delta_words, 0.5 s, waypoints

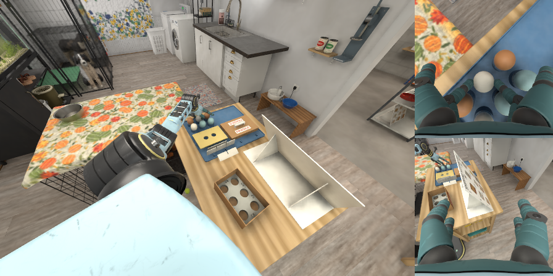R 509 315 -39, -9 49 87, 100 2 9, 112, tips 19 -66 131, 19 66 131, -19 66 131, -19 -66 131. L -57 602 734, 18 84 51, 95 0 -33, 112, tips 18 92 115, 19 -83 121, -19 -26 131, -19 26 131. Base. Head 52 49. Camera 662, 0 75 66, 100 0 0

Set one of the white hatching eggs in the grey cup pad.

R right 0 L right 1 up 9t500500500i500496498m500509499r500491499 B500500500
